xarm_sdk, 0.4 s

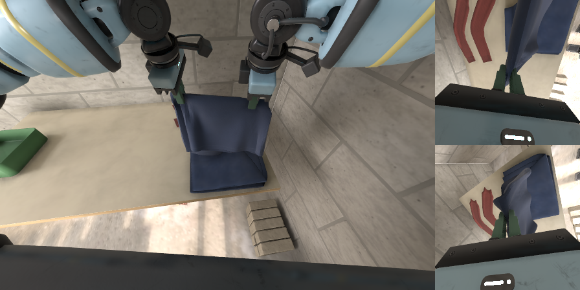R 540 -76 299, 34 -2 -94, -94 8 -34, 7. L 556 123 299, 34 -3 -94, -94 7 -34, 10. Base. Head 3 49. Camera 187 1 519, 66 3 -75, 5 -100 0
right.set_servo_cartesian([539.6, -76.3, 299.2, -160.4, 0.3, -94.5])
right.set_gripper_position(58)
left.set_servo_cartesian([556.3, 123.4, 299.4, -159.9, -0.1, -94.1])
left.set_gripper_position(78)
base.move(0.0, 0.0, 0.0)
head.move(2.9, 48.7)

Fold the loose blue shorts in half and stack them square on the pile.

right.set_servo_cartesian([540.5, -74.1, 299.2, -160.4, 0.0, -94.6])
right.set_gripper_position(46)
left.set_servo_cartesian([557.4, 126.6, 298.9, -160.0, -0.1, -94.1])
left.set_gripper_position(44)
base.move(0.3, 1.0, 0.0)
